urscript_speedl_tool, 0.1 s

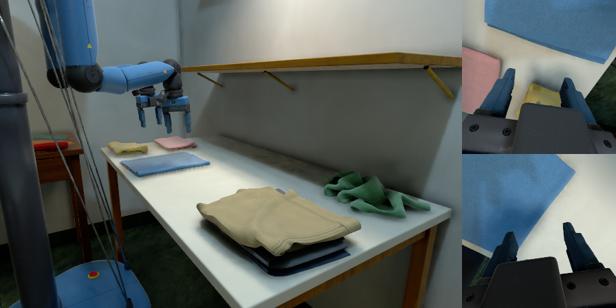R -199 192 1132, 8 99 6, 98 -7 -17, 66. L -350 194 1307, 5 100 4, -76 7 -65, 66. Base. Camera 350, 0 25 97, 100 0 0

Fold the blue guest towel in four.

speedl(in_tool([0.000, 0.000, 0.000, 0.00, 0.00, 0.00]), a=5) # right
rq_move(75) # right
speedl(in_tool([0.000, 0.000, 0.000, 0.00, 0.00, 0.00]), a=5) # left
rq_move(76) # left
set_base([0.039, 0.063, -0.16])
